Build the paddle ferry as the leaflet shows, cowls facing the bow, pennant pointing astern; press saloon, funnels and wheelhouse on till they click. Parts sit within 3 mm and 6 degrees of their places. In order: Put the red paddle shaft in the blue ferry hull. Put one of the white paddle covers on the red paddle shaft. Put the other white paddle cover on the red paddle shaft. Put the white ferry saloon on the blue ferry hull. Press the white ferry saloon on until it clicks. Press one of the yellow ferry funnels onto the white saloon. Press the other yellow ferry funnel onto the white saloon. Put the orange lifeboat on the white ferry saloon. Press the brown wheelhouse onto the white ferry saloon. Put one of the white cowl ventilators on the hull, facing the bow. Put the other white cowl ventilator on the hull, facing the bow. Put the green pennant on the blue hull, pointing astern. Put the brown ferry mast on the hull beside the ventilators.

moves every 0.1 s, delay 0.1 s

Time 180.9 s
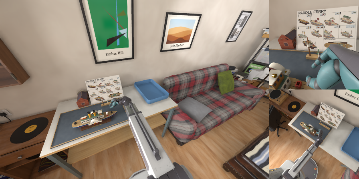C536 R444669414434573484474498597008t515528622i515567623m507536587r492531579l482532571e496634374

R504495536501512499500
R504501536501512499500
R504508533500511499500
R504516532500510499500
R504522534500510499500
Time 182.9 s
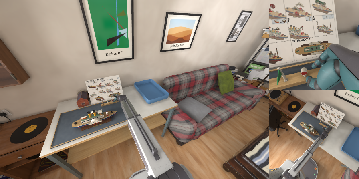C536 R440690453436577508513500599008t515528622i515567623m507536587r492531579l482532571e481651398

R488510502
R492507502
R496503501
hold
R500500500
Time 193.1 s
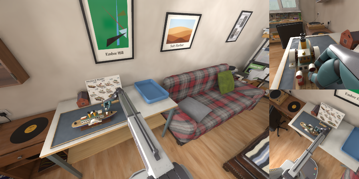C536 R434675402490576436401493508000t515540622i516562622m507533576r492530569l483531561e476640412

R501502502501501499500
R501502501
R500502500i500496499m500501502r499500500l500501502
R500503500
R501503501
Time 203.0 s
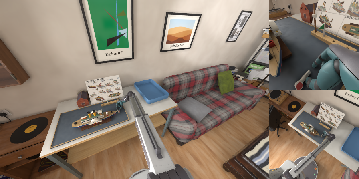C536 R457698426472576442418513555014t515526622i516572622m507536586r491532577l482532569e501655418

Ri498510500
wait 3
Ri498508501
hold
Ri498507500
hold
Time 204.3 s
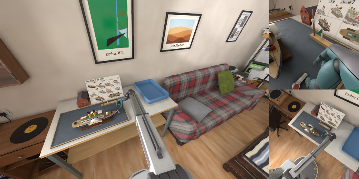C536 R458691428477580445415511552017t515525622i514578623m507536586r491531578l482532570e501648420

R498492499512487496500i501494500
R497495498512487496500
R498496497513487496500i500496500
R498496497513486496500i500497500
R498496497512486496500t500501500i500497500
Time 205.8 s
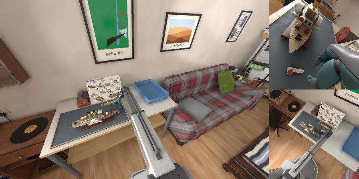C536 R457687426504600499402504483006t515530621i516567623m506536587r491531578l482532570e489636411

R499500498505484503500t500497501i500501500
R499500497504483503500t500499500i500502500
R499499497503482503500i500498500
R499499498502482503500t500505499m500500499l501500500
R499498498501486503500t500500501i500502500
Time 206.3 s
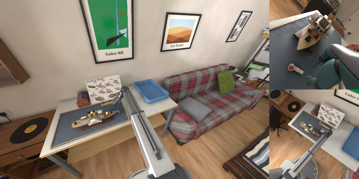C536 R455687424496600508413501450008t515529622i515567623m506536587r492531578l482532570e488637414

R499499499501490502500t500500501i500499500m500500499
R500499499t500501500i500497500
R501500500500498500500t500499500i500501500m500500501
Ri500499500
R500500501
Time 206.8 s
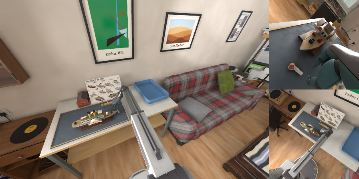C536 R455687424494599508418500442008t515529622i515567623m506536587r492531578l482532570e487637415

hold
R503503497
R506507493
R508510490
R508511490
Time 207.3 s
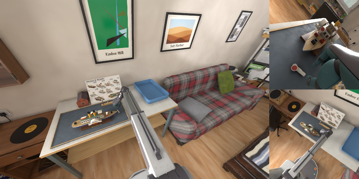C536 R457690421494599508418500442007t515529622i515566623m506536587r492531578l482532570e489639413

R507511492
R505511495
R503511497
R501511499
R500508500
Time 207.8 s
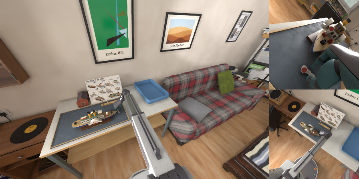C536 R459696418494599508418500442007t515529622i515566623m506536587r492531578l482532570e490644410

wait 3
R501500501
R501501501
hold
R500501500
R500502500
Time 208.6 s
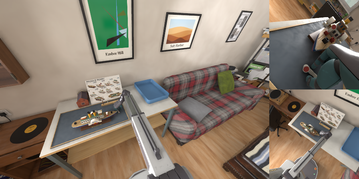C536 R459697419494599508418500442007t515529622i515566623m506536587r492531578l482532570e490645410

hold
R501502501
hold
hold
hold
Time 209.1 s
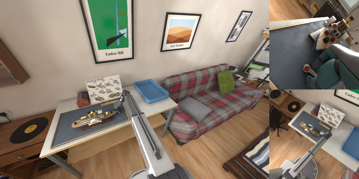C536 R459698419494599508418500442007t515529622i515566623m506536587r492531578l482532570e490646410

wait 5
Rt500504500i500497500
Rt500505500i500495499
R500500500t500506500
R500500500t500506500
Rt501505499i500502500
Rt500505500
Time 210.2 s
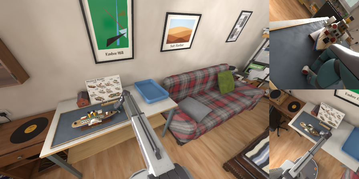C536 R459698419494599508418500442000t515535622i516561622m506536587r492531578l482532570e490646410

Rt500505500i499503501
Rt500504500i499503501
Rt500506499i500501500
Rt500506499i500498500
hold
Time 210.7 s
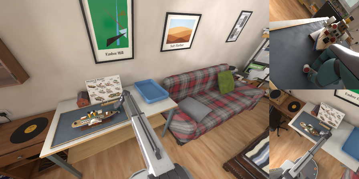C536 R459697419494599508418500442000t515540623i515564622m506537587r492531578l482532570e490646410

Ri500499500
Ri501498500
Rt500506497i500496499m500499499
Rt501512495i501491498m500498496r500499496l501500498
Rt502517492i502486496l502499496
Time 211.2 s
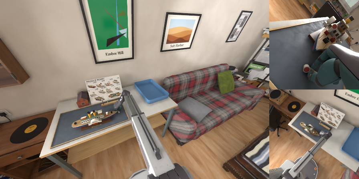C536 R459698419494599508418500442000t515541622i516562622m506537587r492531577l482532570e490646410

Rm500498496r500499496
Rt501515494i502487497m500498496r500499496l502499496
Rm500498496r500499496l501499496
Rm501498496r500499496l501499496
Rt501516493i502487496m501498496r500499496l501500496
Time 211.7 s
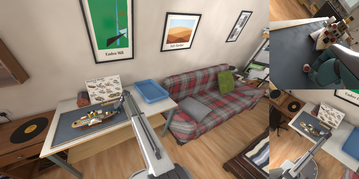C536 R459697419494599508418500442000t515541622i516561622m506536583r492530572l483530563e490646410

R501495501m501498496r500499496l501500497
R501484501m500498496r500499496
R498474499500502501500m500499496r500499496l500500498
R493466496499507502500
R489465493498513502500m500499496r500500496l500501499
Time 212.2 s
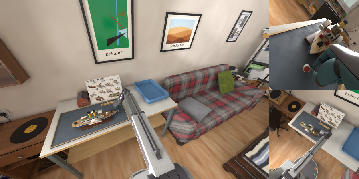C536 R458688418493599508416499446000t516542622i516561622m506536580r492528567l483530558e490637408

R486469491498516503500
R486477491497518504500t501515494m500499496l501501499
R488484493495518505500
R492491495494518505500m500499496r499501498
R495496497492517505500i502486497m500499496
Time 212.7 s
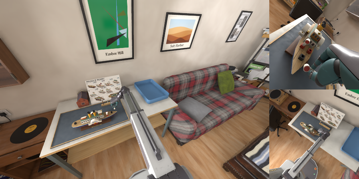C536 R451676413489599504404490476000t515542622i516562622m506535576r492529565l483531557e491630398

R497499498490515505500
R497501500490513505500i502485496m501499496
R497500500490512505500
R498499500489511504500
R498497499488510504500m500499498l500500501
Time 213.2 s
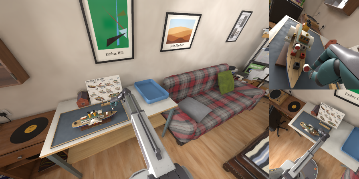C536 R449676412480597489402480503000t515542622i516561622m507534572r492529564l483531556e494633397

R497494499486510504500
R497492500484509504500
R497494500483508504500
R497499500482507504500
R497505500481505504500
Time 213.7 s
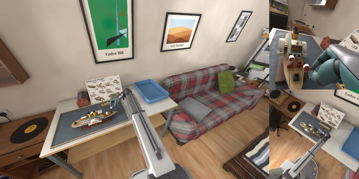C536 R446673410469589465406477525000t515542622i516561622m507533571r492529564l482531557e496636401

R497509500481503503500
R497509500481502502500
R497508500481501502500
R497505501481500502500
R497503501481498501500
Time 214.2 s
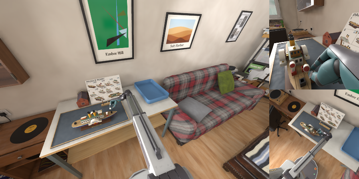C536 R444676409465570438408484535000t515542622i516561622m507533571r492529564l482531557e495646410

R497503500481497500500
R496502500481496500500
R496502500481494500500
R495501499481494499500
R492499497481495499500
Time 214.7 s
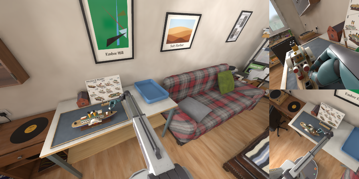C536 R442676408471544415405497530000t515542622i516561622m507533571r492529564l482531557e491656420

R488496494481497499500
R483492490482500498500
R484494489485501497500
R489503492490502498500
R494509497495501499500
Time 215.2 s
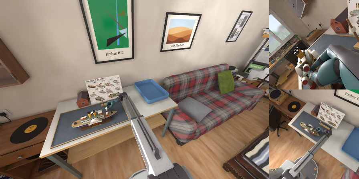C536 R436673403474520405404508528000t515542622i516561622m507533571r492529564l482531557e484661421

R498506499
hold
hold
hold
R501501501
R501502501499500501500
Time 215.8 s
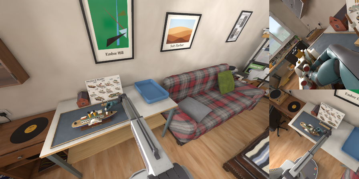C536 R434676403473517405405509528000t515542622i516561622m507533571r492529564l482531557e483664420

R502502502
R502502502500499501500
R501501501
hold
hold
hold
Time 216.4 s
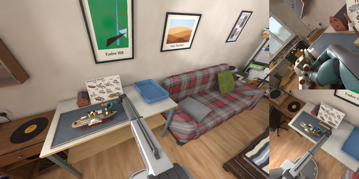C536 R435677403474517405404508528000t515542622i516561622m507533571r492529564l482531557e483665420

hold
R500501500499500499500
hold
R500501500
R501501501
R501502501
hold
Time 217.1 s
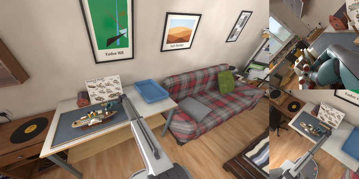C536 R435677403474516405404510527000t515542622i516561622m507533571r492529564l482531557e483666421

hold
R500501500
R500502500
R501502500
R501503501
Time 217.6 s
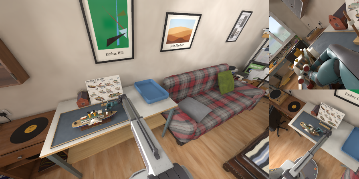C536 R435678403474516405404509527000t515542622i516561622m507533571r492529564l482531557e483667420

R501504501
R500504500
R500503500
R501504500
hold
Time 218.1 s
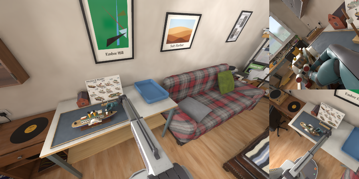C536 R435680403474516405404509527000t515542622i516561622m507533571r492529564l482531557e483669421

hold
Rt502514494m500499499
hold
hold
R500501500
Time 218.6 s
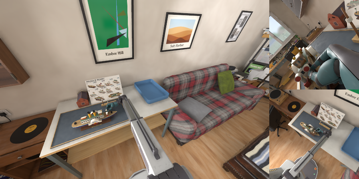C536 R435681403474516405404509527000t515542622i516561622m507533571r492529564l482531557e483669421

Rt502511496i502489497r500500499
Rt500504499i500496499
Rt499500500i500501500m500501500r499500500
Rt500500499m500501500r499500500
Rt500500499i500501500m500499500r500500499
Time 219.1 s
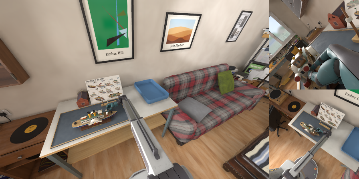C536 R435681403474516405404509527000t515541623i516563622m507534571r491529565l482531557e483669421

Rt500499499m500499500r500500499
Rt500497500i500503501
R501500501t500491500i499507501m500501503r500500503l500500504
Rt500490500m500502506r500501506
Ri500502500m499502510l500500509
Ri500499500m500501506
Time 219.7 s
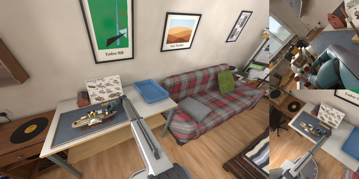C536 R435681403474516405404509527005t515532622i515570623m507534576r492529569l482531560e483669421

Ri500498500m500500507r500501503l500501507
Ri500498500m500501506r500501503l500502506
Ri500497500m499502506r500501503
Rr499501503
hold
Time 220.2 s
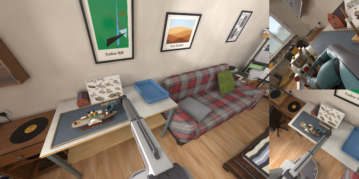C536 R435681403474516405404509527006t515530622i515566623m506536586r492531575l481532569e483669421

Rr500500502
Rl501500501
R501498501
R502489505
R503481511501500500500
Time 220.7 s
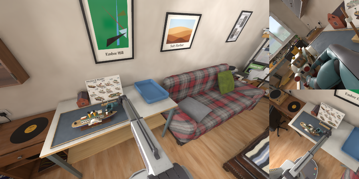C536 R435680403474516405404510527006t515530622i515566623m506536587r492532578l482532570e483668421

R504478519503503500500
R504481526504507499500
R503491529507511498500
R503499530509514498500
R503502529510515497500
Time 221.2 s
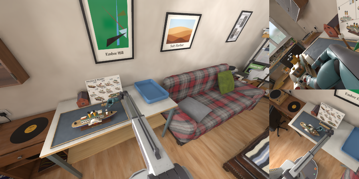C536 R436672415464525410408509539006t515530622i515566623m506536587r492532578l482532571e489658427

R502500527510514497500
R501496522509513497500
R501495519507512497500
R501496518507513496500
R501498520508514495500t500499500i500501500
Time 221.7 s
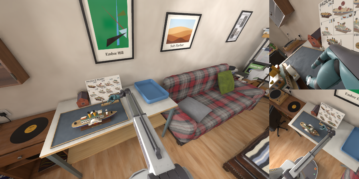C536 R436672428447539424419506559006t515530622i515566623m506536587r492532578l482532571e493652426

R501501521509515494500
R501505522509516493500
R501509523508516493500
R500512525508515493500
R500515527507515492500
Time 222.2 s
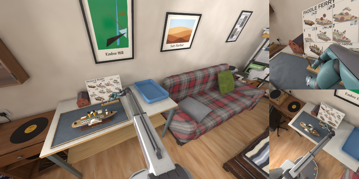C536 R436674440435555448439503579008t515529622i515566623m506536587r492532578l482532571e494647421

R500516527506514493500
R500513522505511494500
R500509515504507496500
R500505507502504498500
hold
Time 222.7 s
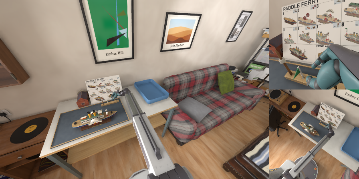C536 R435681453433567469458500591008t515529622i515566623m506536587r492532578l482532571e491649421

hold
R499500500
R494504498
R489508495
R485511493
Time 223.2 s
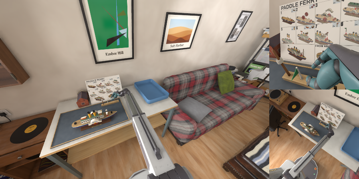C536 R434683453432567469458500591008t515529622i515566623m506536587r492532578l482532571e488650420

R483513492
R484514493
R486513493
R489510495
R493507497
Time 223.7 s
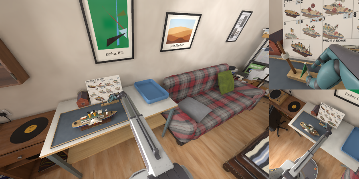C536 R425690449432567469458500591008t515529622i515566623m506536587r492532578l482532571e481656417

R496503498
R499501499
hold
Rt500502500i500498500
Rt500505500i501495499
Ri501495499
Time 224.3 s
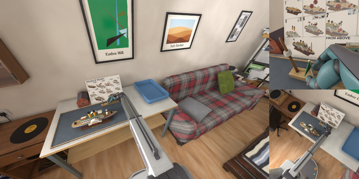C536 R424691448432567469458500591006t515530622i515565623m506536587r492532578l482532571e480657416

Rt500504500
Rt500504500i500502500
Rt500504500i499504501
Rt500504500
Rt499504500
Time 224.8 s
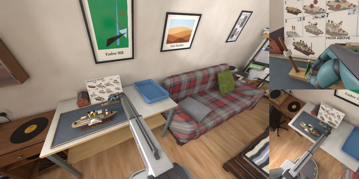C536 R424691448432567469458500591000t515536622i516564622m506536587r492532578l482532571e480657416

Rt500504500i500498500
Rt500504500i501496499
Rt500504500i501495499
Rt500504500i500498500
Ri499503501
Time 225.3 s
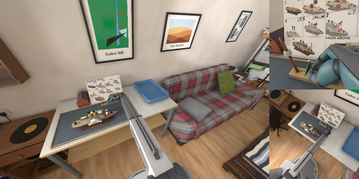C536 R424691448432567469458500591000t515540622i516561622m506537587r492532578l482532571e480657416

hold
Ri500499500
Ri501496499
Ri501495499
hold
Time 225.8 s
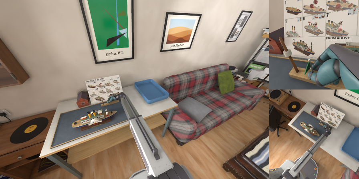C536 R424691448432567469458500591000t515540623i516561622m506537587r492532578l482532571e480657416

Ri499507501
Rt500508497i499502501m501498498r500499498l501500499
Rt501511495i500497499m501498496r500499496l502499496
Ri501494499r500499496
Rt500510496m500498496r500499496l502499496
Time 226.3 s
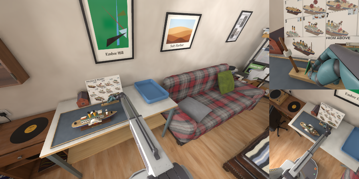C536 R424691448432567469458500591000t516543622i516561622m506537586r492531576l482531568e480657416

Rm500498496r500499496l502499496
Rm500498496r500499496l501499496
R500498501t500510497i500496499m500498496r500499496l501499496
R500492500i500495499m500498496r500499496l501500497
R500485499m500498496r500499496l501500497
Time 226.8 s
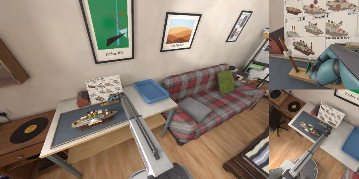C536 R424690448432567469458500591000t516543622i516561622m506537583r492529570l483530562e480656416

R500475498t500510496m500498496r500499496
R498467496500502500500t500511496i501493498m501499496r500499496l500500498
R491462486500507500500m501499496r500500496l500501499
R484460475500513500500m501499496l500501499
R480460469500516500500
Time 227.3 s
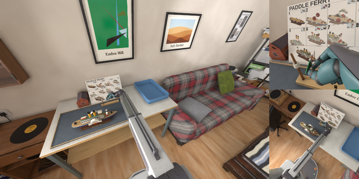C536 R421675444431567474465500594000t516545622i516562622m506537581r492528566l483530558e476641406

R479460467501516500500m500499496r499500497l501501499
R478461467501516500500
R477464466500517500500
R477471466500518500500i501492498m500499496
R478479467501519500500
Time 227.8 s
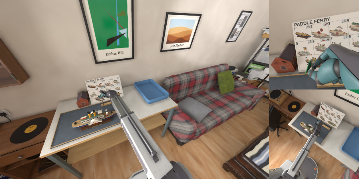C536 R409655426426568497495499600000t516545622i516562622m506537579r492528564l483531556e462624377

R480487471501517500500
R482493475500516500500t500509497m501499497l500500501
R483498476500516500500
R483500475500517499500
R482501474500518499500
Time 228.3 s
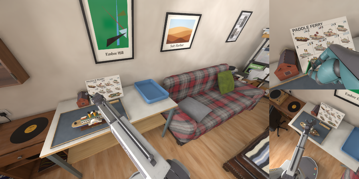C536 R399650412429568520526498596000t516545622i516562622m507536576r492528564l482531556e445621355

R482500473500519500500
R482500473501519500500
R481501474500519499500
R480504473500520499500
R479507472500520499500
